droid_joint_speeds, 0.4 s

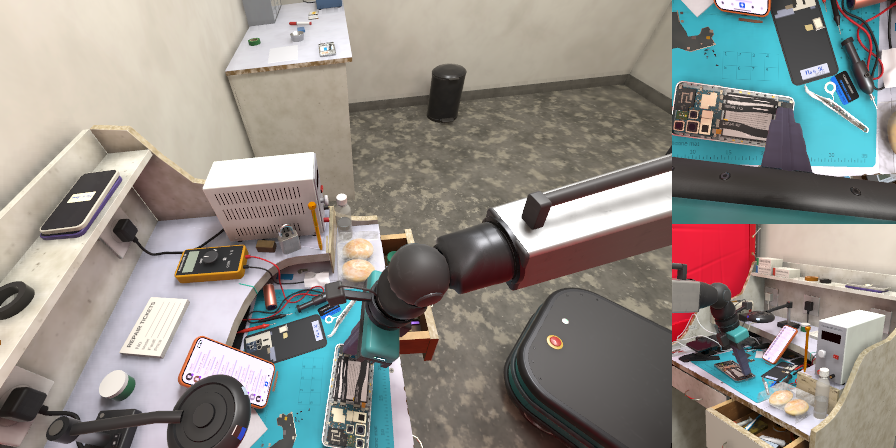R joints -54 82 206 -7 -62 -158, 547 641 794, 29 21 -93, 58 -82 0, 0. Torso joints 623. Camera 373 784 1367, 52 -44 -73, -72 -69 -10

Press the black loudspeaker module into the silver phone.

[-0.02, 0.18, -0.060, 0.00, -0.17, 0.00, 0.70, 0.000]
